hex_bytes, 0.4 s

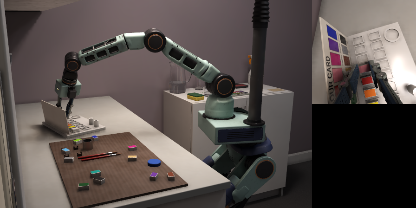R -430 417 1502, -29 90 31, 77 3 64, 29. Base. Camera 482, 0 24 97, 100 1 0

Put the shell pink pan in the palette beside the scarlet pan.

7AB7EF8A9800800800DD3800800800
